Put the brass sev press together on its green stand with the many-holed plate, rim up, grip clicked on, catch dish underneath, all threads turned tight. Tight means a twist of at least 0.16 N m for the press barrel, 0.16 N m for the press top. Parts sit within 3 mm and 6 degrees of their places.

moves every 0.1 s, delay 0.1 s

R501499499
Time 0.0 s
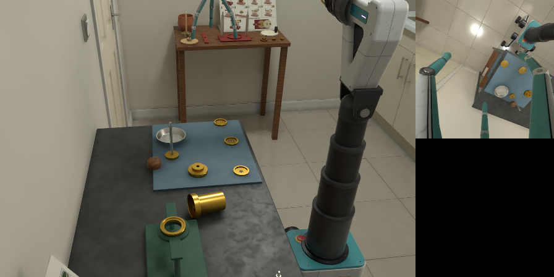C532 R509621643500600500508500400175t500404700i583548700m417548700e590538679

B500502504
B500506514
B499511528
R501498495 B498517543
B498522555
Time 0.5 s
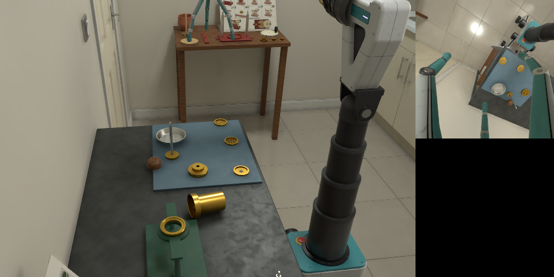C532 R504621635500600499514499401175t500404700i583548700m417548700e585538675

B498526564
B497528571
B497529575
R502498500 B497529576
B497528573
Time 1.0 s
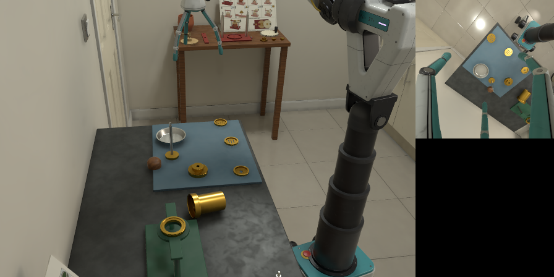C532 R490620585500600500538500408175t500404700i583548700m417548700e559537647

B497526568
B498523560
B498519549
B499514536
B499509522
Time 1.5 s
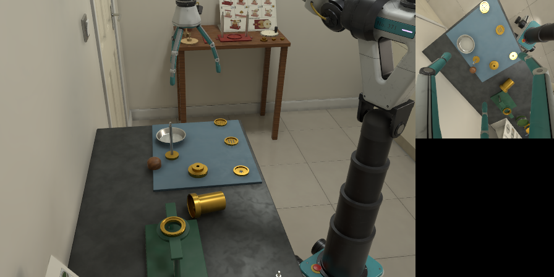C532 R488620542500600500557500418175t500404700i583548700m417548700e541538616

hold
hold
hold
hold
hold
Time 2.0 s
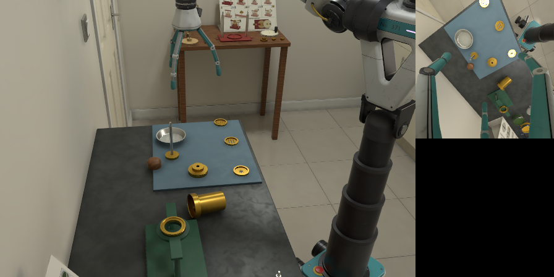C532 R488621538500600500559500419175t500404700i583548700m417548700e539538611

hold
hold
hold
hold
hold
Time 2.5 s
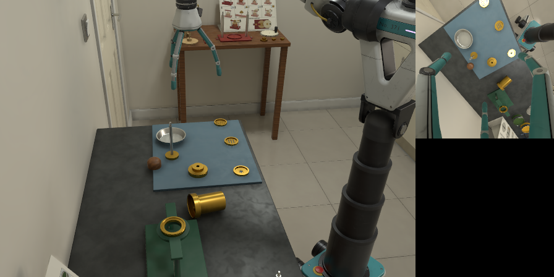C532 R488621537500600500559500419175t500404700i583548700m417548700e539538611

R506508509t500504500i497498500m503498500
R510518519t500509500i492495500m508495500
R515530532t500512500i490494500m510494500
R518537539t500511500i490495500m510495500
R517536536t500511500i490495500m510495500
R515530529t500511500i490495500m510495500e512577533
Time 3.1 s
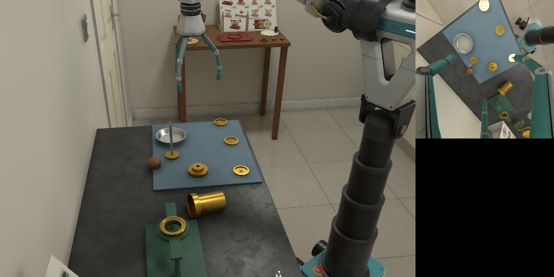C532 R492628546500600500559500419154t500417700i572541700m428542700e542548620

R512524520501499500500t500511500i491494500m509494500
R511521517t500511500i491494500m509494500
R512522519t500511500i491494500m509494500e510609504
R515531529501501500500t500511500i490495500m510495500e525604505
R519539542t500511500i490495500m510495500e541578513
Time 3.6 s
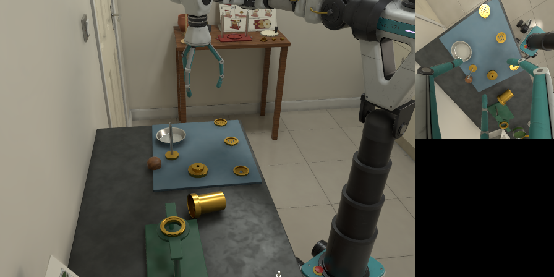C532 R496639555500600499561499420118t500435700i557533700m443533700e545585628

R522545549t500511500i490495500m510494500e551555520
R523547552t500512500i490494500m510494500e557534526
R523548551t500512500i490494500m510494500e558525524
R522548550t500511500i490494500m510494500e559526520
R522548549t500508499i490494499m510494499
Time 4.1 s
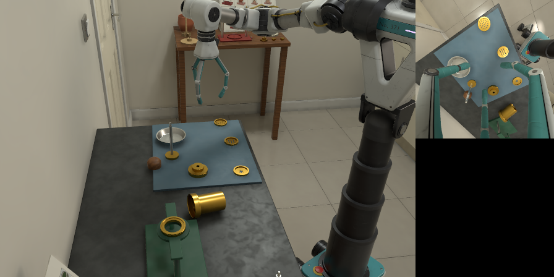C532 R503657572500600499560499420082t500454700i541524700m459524700e563608635

R522548548t500501500i499499500m501500500
R522549547t500501500i499499500m501500500
R522550547
R521550545t500501500m501499500
R520548542
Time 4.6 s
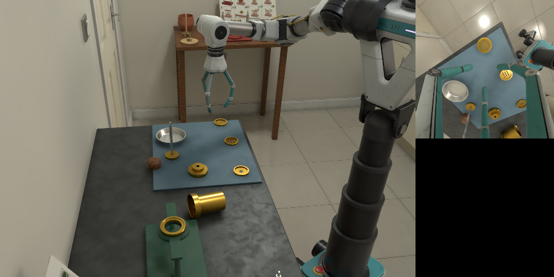C532 R511677592500600499559499420067t500461700i535520700m465520700e586619639

R516541534
R512532524
R508519514
hold
hold
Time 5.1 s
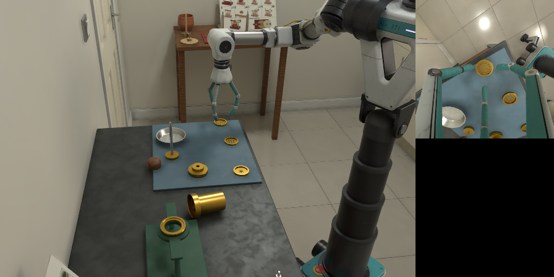C532 R517693605500600500560500420066t500461700i534520700m465520700e600622640

hold
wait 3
R501498497
hold
hold
R500498498
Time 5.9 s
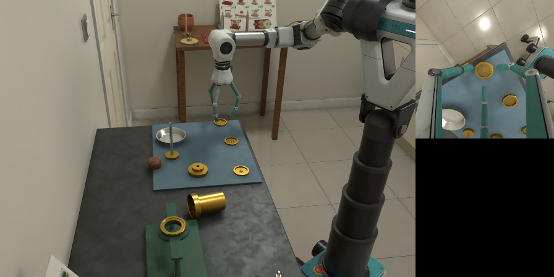C532 R518693605500600500559500420066t500461700i534520700m465520700e601623640

hold
hold
hold
R500508500
R499517501
R499523501
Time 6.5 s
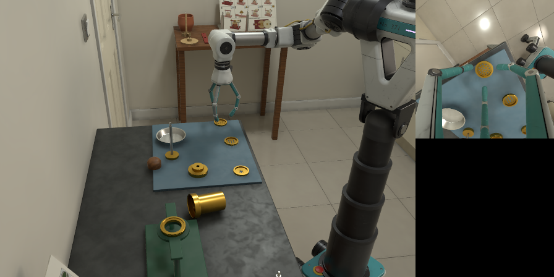C532 R518693605500600500559500420066t500461700i534520700m465520700e601623640

R500523500
R500516500
hold
hold
Rt500503500i497499500m502499500
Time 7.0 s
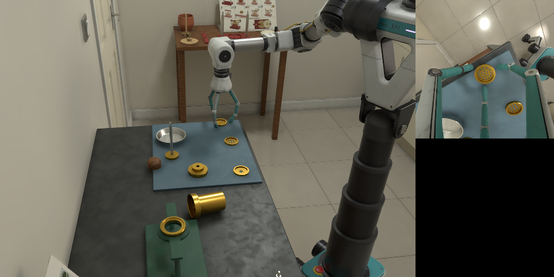C532 R517701605500600500559500420066t500461700i534520700m465520700e601625639

Rt500509500i493496500m507496500
Rt500511500i490494500m510494500
Rt500505500i490495500m510495500
Rt500504500i496498500m504498500
Rt500504499i495498499m504498499
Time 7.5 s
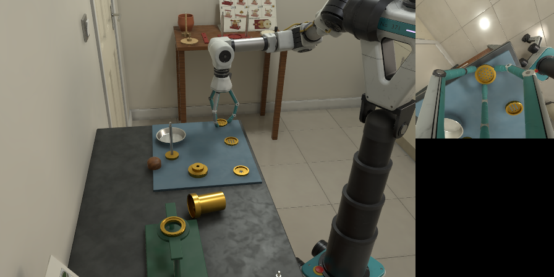C532 R517701605500600500560500420052t500470700i529516699m471516699e601625639

Rt500510497i489494497m511494497
Rt500515496i482490495m518490495
Ri482489495m518489495
Rm518489495
Rt500512497
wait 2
R500493495
R499486489
R495480474
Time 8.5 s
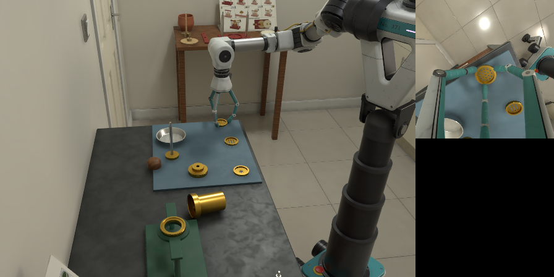C532 R517701605500600500559500420048t500472699i528516699m473516699e601625639

R492479458
R489479444
R487481436
R486481432
R487482430
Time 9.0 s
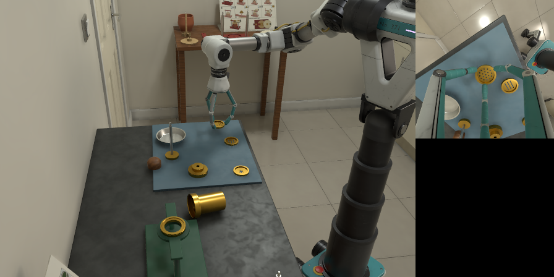C532 R513693587500600500559500420048t500472699i528516699m473516699e590625637

R486483430i482491495
R487484430
R486484429e439490474
R487484430e441492469
R486484430e443494464
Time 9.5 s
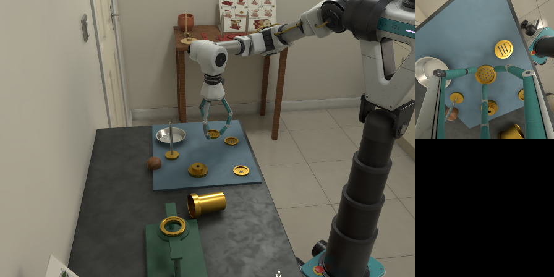C532 R508688562500600501560501420048t500472699i527516699m472516699e566624628

R487486430e449501457
R486485430e451501454
R487485429499500500500e454500450
R487485429e457499448
R487485429e459495446
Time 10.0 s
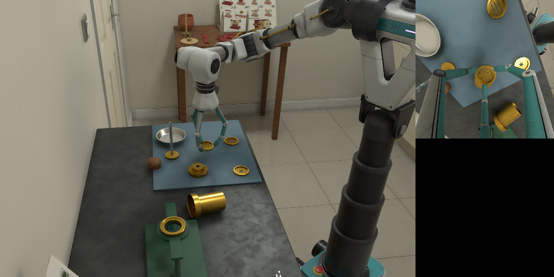C532 R502683531500600501559500419048t500472699i527516699m472516699e545624611

R487485430e462494444
R486485430e464491443
R487486430e469493440
R487486430e472489439
R487487429e477490437
